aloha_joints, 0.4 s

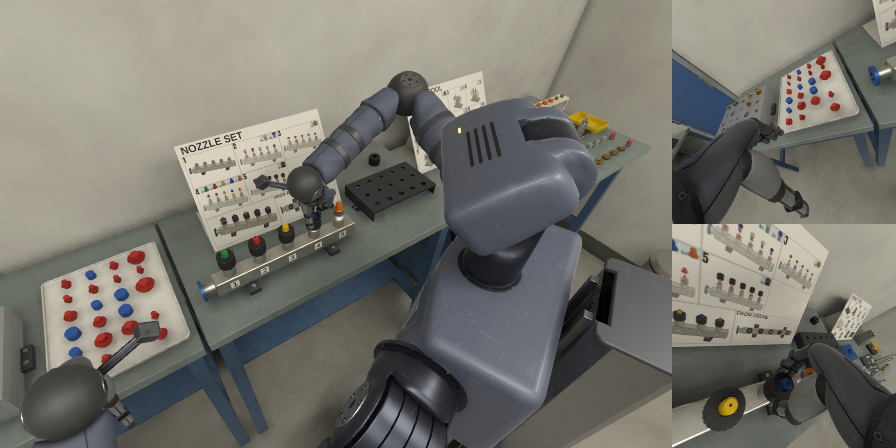R joints 114 27 -114 114 85 -102 148, 477 -166 126, 1 0 -100, 39 -92 0, 33, tips 15 22 124, 24 70 126, 6 70 125, -10 43 56, -22 42 51. L joints 23 64 4 121 63 -93 26, 471 389 168, 0 0 -100, -100 0 0, 96, tips 15 12 123, 21 -106 124, 4 -106 125, -13 -107 122, -28 -104 102. Torso joints 646. Base. Camera 56 359 761, 39 -60 -70, -83 -56 1
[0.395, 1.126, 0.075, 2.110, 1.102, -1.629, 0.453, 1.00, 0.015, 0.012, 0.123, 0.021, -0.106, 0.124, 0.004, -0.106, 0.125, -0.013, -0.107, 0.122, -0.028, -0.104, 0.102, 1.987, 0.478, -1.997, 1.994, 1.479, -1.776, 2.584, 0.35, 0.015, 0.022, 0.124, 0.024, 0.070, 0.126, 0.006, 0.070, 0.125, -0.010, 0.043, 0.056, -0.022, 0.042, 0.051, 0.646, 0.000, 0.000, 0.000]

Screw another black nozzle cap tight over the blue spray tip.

[0.395, 1.126, 0.075, 2.112, 1.102, -1.630, 0.454, 1.00, 0.015, 0.012, 0.123, 0.021, -0.106, 0.124, 0.004, -0.106, 0.125, -0.013, -0.107, 0.122, -0.028, -0.104, 0.102, 1.995, 0.504, -2.000, 2.037, 1.427, -1.746, 2.511, 0.43, 0.015, 0.017, 0.124, 0.024, 0.075, 0.126, 0.006, 0.075, 0.126, -0.010, 0.043, 0.056, -0.021, 0.041, 0.051, 0.646, 0.000, 0.000, 0.000]
